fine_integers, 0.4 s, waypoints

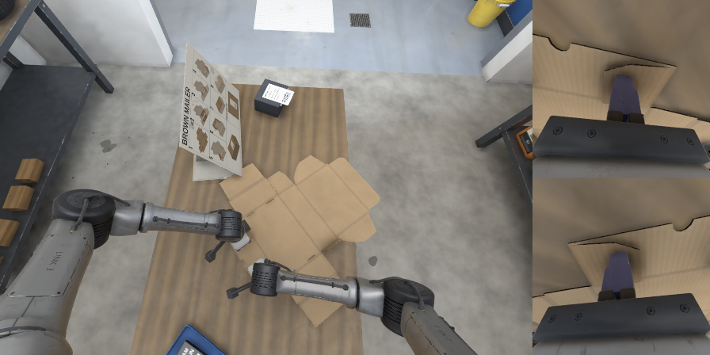R 220 15 823, 6 5 -100, 77 63 8, 0. L 335 104 823, -3 -7 -100, 78 63 -7, 0. Base. Head 3 68. Camera 217 4 1668, 38 2 -93, 6 -100 0
22026,1501,82258,13360,28097,1094,0,33455,10351,82279,-13494,-28345,1139,0,0,0,0,580,11833

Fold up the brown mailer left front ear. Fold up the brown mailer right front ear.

21918,1387,82763,13359,28094,1135,35,33411,10407,86095,-13546,-28417,669,28,-6,4,2,579,11831
